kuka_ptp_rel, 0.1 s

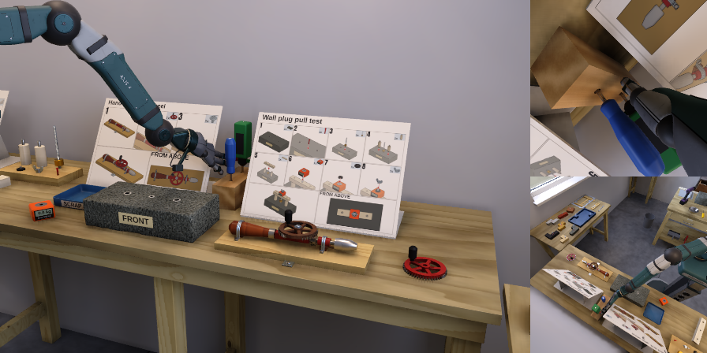R joints -54 78 70 -35 -106, 542 604 141, 94 31 -15, -35 83 -44, 30, tips 55 104 74, 27 140 101, 4 156 99. Torso joints 802. Base. Camera 1134 -683 557, -35 88 -32, 93 37 0

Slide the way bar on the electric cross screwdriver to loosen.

PTP_REL {A1 -0.23, A2 -0.50, A3 1.09, A4 -0.57, A5 0.02}
GRIP(28.4)
